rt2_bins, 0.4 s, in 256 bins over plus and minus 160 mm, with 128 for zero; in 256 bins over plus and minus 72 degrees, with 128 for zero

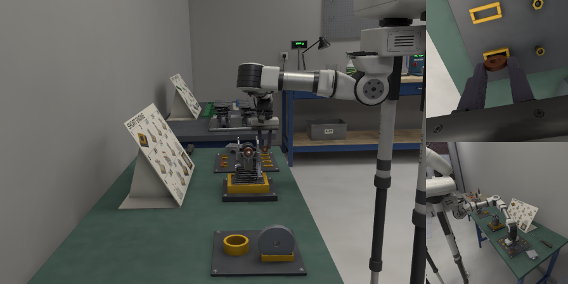R 528 -393 869, 1 -1 -100, 100 -1 1, 27. Base. Camera 666 1247 1290, 5 -97 -23, -100 -4 -4

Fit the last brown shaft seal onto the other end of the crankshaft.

0 145 183 157 128 128 128 255 128 128 128
